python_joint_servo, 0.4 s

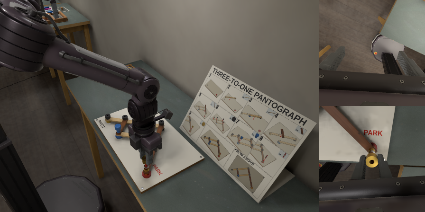R joints 76 119 -114 106 -54 -3 86, 163 -568 97, 0 0 -100, -21 -98 0, 23. L joints -29 130 35 116 -72 30 142, 429 291 355, 0 0 -100, 0 -100 0, 110. Torso joints 887. Base. Camera -227 -935 704, 63 50 -60, 61 -79 -1
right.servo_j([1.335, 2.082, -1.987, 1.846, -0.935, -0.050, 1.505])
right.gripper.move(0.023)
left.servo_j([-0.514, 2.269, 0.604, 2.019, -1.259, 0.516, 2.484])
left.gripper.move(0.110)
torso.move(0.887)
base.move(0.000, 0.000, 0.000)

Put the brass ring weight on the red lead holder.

right.servo_j([1.335, 2.063, -2.019, 1.830, -0.901, -0.052, 1.505])
right.gripper.move(0.000)
